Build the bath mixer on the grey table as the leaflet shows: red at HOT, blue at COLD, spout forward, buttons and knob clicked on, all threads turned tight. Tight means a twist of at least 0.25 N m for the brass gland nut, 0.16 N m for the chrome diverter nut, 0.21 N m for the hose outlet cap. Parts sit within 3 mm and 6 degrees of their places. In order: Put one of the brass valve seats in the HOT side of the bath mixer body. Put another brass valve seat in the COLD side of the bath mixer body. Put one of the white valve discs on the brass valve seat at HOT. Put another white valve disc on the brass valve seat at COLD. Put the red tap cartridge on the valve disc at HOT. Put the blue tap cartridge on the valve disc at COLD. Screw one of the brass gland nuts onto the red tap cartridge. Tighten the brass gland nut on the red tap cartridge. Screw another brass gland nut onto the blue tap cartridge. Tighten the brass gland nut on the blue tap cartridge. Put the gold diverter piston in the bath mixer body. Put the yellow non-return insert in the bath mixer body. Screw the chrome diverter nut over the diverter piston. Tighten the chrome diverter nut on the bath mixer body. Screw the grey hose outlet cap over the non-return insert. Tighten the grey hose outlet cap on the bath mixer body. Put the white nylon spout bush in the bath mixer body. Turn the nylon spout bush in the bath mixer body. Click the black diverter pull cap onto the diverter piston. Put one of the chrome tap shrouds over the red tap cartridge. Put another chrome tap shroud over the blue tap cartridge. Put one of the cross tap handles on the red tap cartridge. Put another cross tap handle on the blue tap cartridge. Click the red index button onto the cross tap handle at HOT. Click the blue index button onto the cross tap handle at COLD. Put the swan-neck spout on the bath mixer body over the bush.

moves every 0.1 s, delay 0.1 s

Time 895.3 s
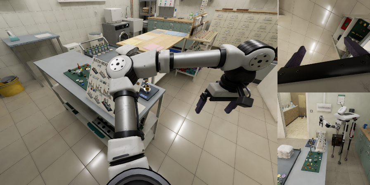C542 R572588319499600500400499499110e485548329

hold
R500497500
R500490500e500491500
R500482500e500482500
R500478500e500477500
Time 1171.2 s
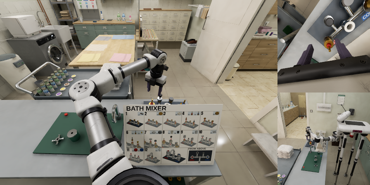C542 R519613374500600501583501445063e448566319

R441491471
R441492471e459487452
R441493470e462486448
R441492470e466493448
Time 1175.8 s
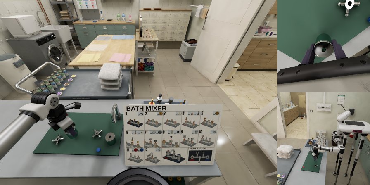C542 R411630319500600500583500445047e410576229

R521443520e500473525
R530450528
R538462536
R544474542
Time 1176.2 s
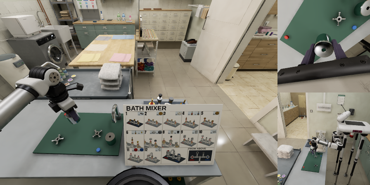C542 R420608329499600499583500445047e410565238

R548486544
R550494544
R552497542
R555499539
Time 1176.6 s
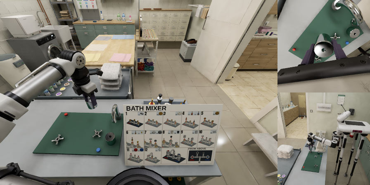C542 R439603346499600499583500445047e412558259

R558499534500500500500
R561499529
R563498523
R565498518
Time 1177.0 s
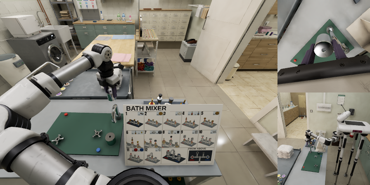C542 R463603360499600499583500445047e419555280

R566498512
R567499508
R567500504
R568502503
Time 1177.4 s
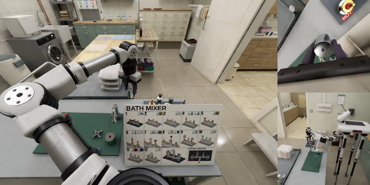C542 R490602365499600499583501445047e430552296

R565506502
R560513502
R544521502500500499500
R524529501
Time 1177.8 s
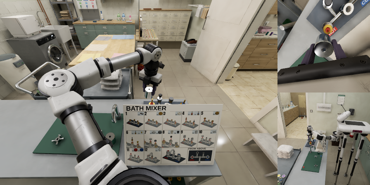C542 R515606366499600499583501445047e443550310

R508532500
R501531500
R500522500
R499511500
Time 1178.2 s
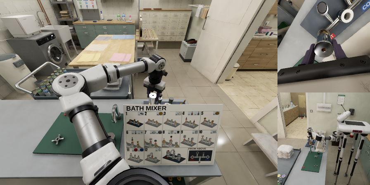C542 R519618366499600499583500445047e446556315

hold
hold
hold
R500504500
R500508501
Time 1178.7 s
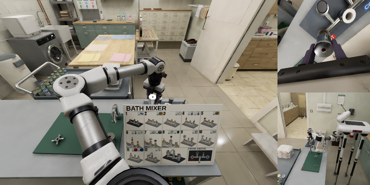C542 R519620366500600499583500445047e446557315

R500511501
R500512500e500510503
R500514499
R499518499
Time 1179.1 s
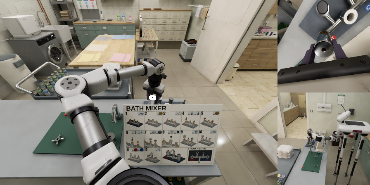C542 R519623367500600499583500445047e446559316

R499516500
R499520500499500501500
R499522500
R500524500
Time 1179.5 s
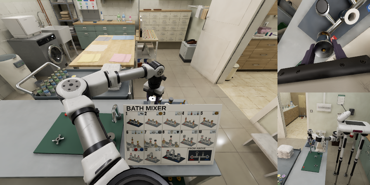C542 R519625367500600500583500445047e446561317

R499524500
R500519501499500500504
hold
hold
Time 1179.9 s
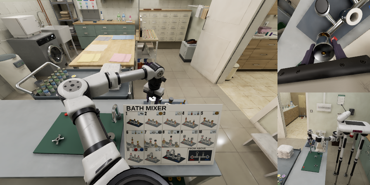C542 R519628367499600500583500445047e446562317

hold
R499512500
hold
hold
R499504500
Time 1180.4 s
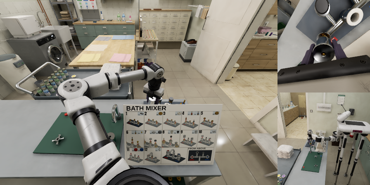C542 R519628367499600500584500445047e445562317

R499497500
R499489500
R500482500
R500479499
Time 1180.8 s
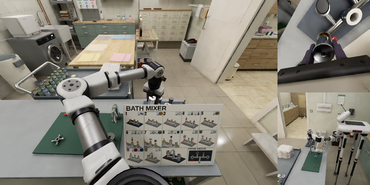C542 R519625366499600499583500445047e445561316

R500482500
R500489500
hold
hold
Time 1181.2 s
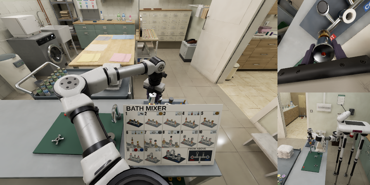C542 R519620366499600499583500445047e446558315

hold
R500503501501500499500
R501507501503500498500
R501509502505500497500
R501509501505500497500
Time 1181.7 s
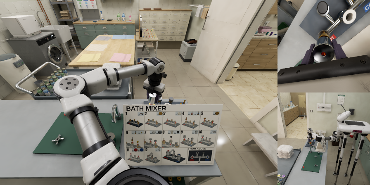C542 R519621367500600501583500445047e445559315

R500509501504500498500
R500510500
R500510500
R500508500
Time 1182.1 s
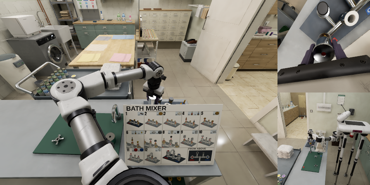C542 R519625367503600506583501445047e443561313

R500504500
hold
hold
R500503500
R500504500
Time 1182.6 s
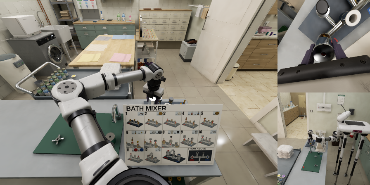C542 R519627367503600506583501445047e443562314

R500505500
R500503500
R500503500
R500505500
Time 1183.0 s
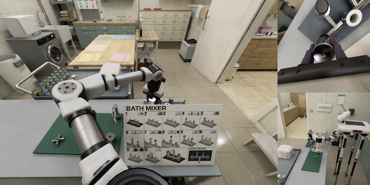C542 R519628367503600506583501445047e442562314

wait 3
R500503500
R500501500
R500501499
hold
hold
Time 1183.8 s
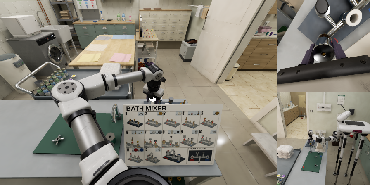C542 R519628367503600506583501445047e442562314

hold
R500501500
R500503500
R500504500
R500505500
hold
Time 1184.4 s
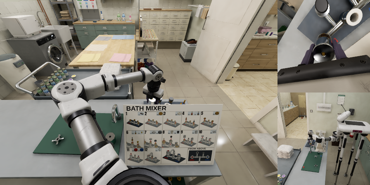C542 R519629366503600506583501445047e442563314

hold
hold
R500504500
R500508500
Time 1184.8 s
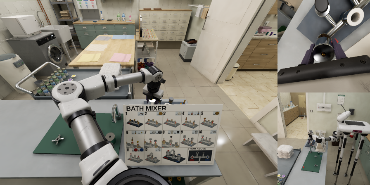C542 R519630366503600506583501445047e442563314

R500511500
R500510500
R500508500
R500506500
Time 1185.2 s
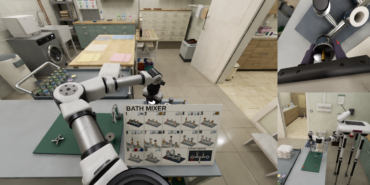C542 R519634366503600506583501445047e442565314

R500503501
hold
R500500500
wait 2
R500500500500500500513
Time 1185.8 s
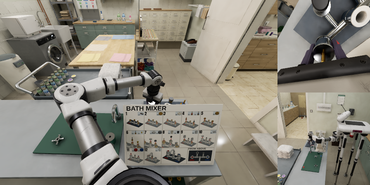C542 R519635366503600506583501445047e442565314

hold
hold
hold
hold
hold
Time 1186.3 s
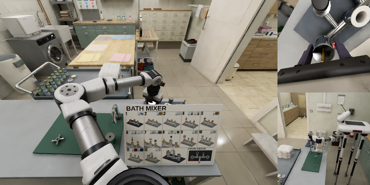C542 R519635366503600506583501445060e442566314

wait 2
R500493500
R499483500
R497468499
R494456497
R486448492499497500500
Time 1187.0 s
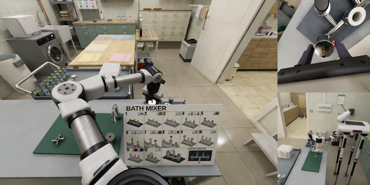C542 R518629366503600506583501445060e442562313

R476448488499491500500
R465454482499484500500
R457463478498478501500
R451472473498473501500e472485457
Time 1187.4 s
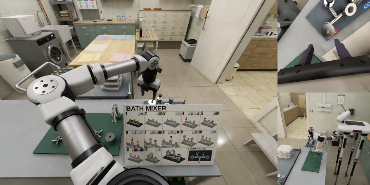C542 R510608362503600506589500455060e436552304

R449479470498471501500e469501457
R449482466498471500500e469506454
R451482463497472500500
R455482458497471500500
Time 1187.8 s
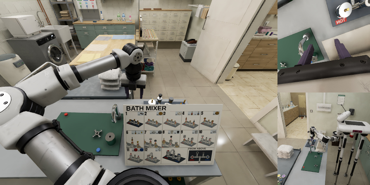C542 R490598349500600505600500492060e424549286

R459483455497471500500
R463488452498472500500
R466496452498473500500
R471515457498475499500
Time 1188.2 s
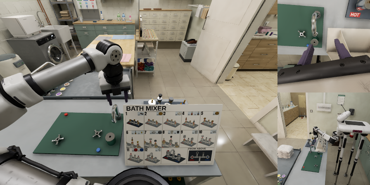C542 R473591332499600502595500531060e417546262

R476535465498479499500
R483552476498486499500
R489559484499493500500
R494560491
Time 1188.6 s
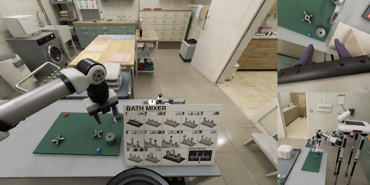C542 R463603317500600500582500557060e413550242

R496556495e493527498
R498545498
R499531499
R500516499
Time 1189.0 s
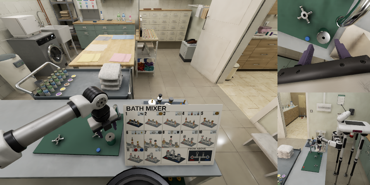C542 R461626314500600499581500559060e411561240

hold
hold
hold
R500509501
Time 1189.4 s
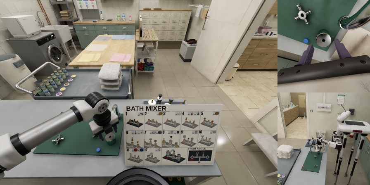C542 R461630314500600500581500559060e410563240

R499518501500499500500
R499524501
R499522501
R500519500
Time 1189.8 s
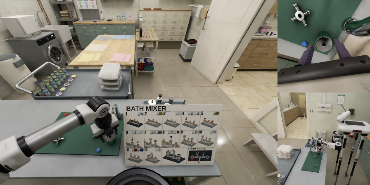C542 R461637314500600499580500560060e410565241

R501514500
R500508500
hold
hold
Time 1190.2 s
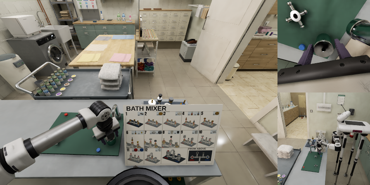C542 R461642314500600500580500559060e409568242

hold
R500499500500500500481
hold
R500500500
hold
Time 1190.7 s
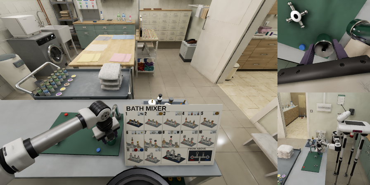C542 R461642314500600500580500560048e409568242

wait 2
R500497500
R500490500500500500490
R500476500
R500461500
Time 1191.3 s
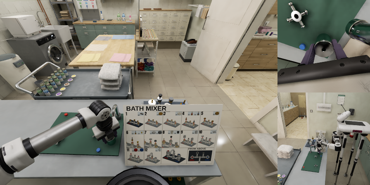C542 R461640314500600500580500559048e409567242

R501448501
R500439502500501500500e506475496
R500434503e507475498
R500433504500502500500
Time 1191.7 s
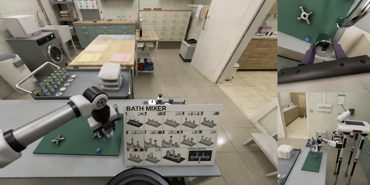C542 R461621315500600500581500559048e411558240

R501433506499504500500
R501433508499505500500
R505434510500506500500
R513437511500507500500e507483525
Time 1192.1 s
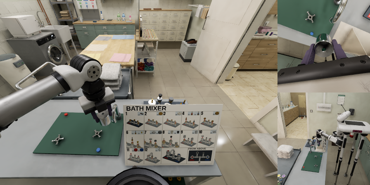C542 R461593317499600500583501556048e415547241

R527445510500507500500e505491540
R544457509499507499500e507494551
R556469507499508500500e512490554
R563479504500508500500e518488554
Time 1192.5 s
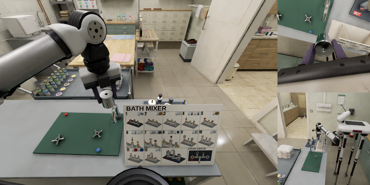C542 R471571321500600500588500547048e418541255

R566486503500508500500e523485552
R567491502500507499500e528482547
R568495501500507499500e532482546
R568498500500507499500e536489551
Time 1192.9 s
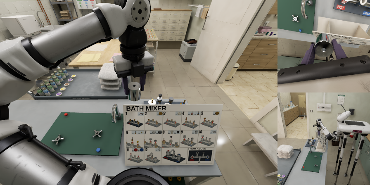C542 R497564323499600500593501537048e427535276

R568500502500508499500e540499559
R567502504500508499500e546502558
R567504506500508499500e551507557
R567506508500507499500e555504549
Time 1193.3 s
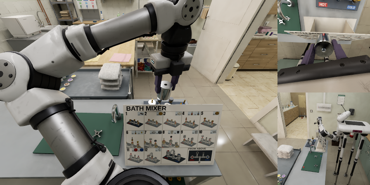C542 R525564324499600500596501527048e443532298

R565510513500507499500e558511546
R562515519500507500500e558514541
R557522527500508500500e553517534
R549528535500508499500e545516525
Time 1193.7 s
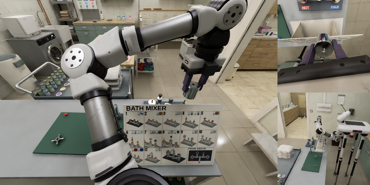C542 R551567328499600499599501517048e466536317

R536534543501507499500e533521520
R521539550501506499500
R511544552501505499500
R505548551501504500500e509523511
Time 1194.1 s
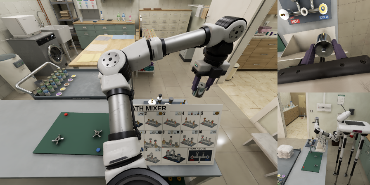C542 R566580344499600499600501507048e481544326

R503552545501503500500e507522509
R502555537
R501554526
R499548514
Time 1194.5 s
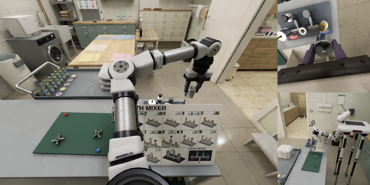C542 R568600362499600499600501502048e485553331

R498540506
R498533502
R499523501
R499512500
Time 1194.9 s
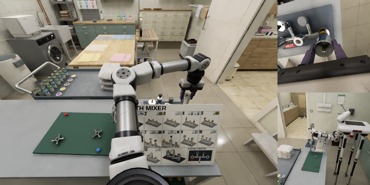C542 R568617365500600499600500502048e485561333

hold
hold
hold
R500503500
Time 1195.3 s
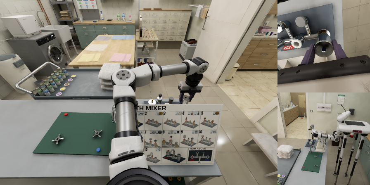C542 R568620365500600500600500502048e485562333

R500507499
R500509499
R500508500
R500507500
